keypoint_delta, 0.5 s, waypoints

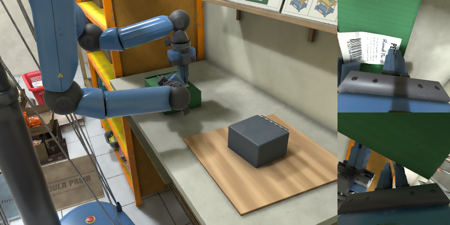R -45 434 1013, -21 19 96, -74 62 -28, 13. L 28 453 1067, 3 100 1, 93 -3 37, 5. Base. Camera 1401, -3 48 87, 100 6 0

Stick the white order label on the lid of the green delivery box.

R506495480500500499500500499 L499504500505500502496500499 B500500500
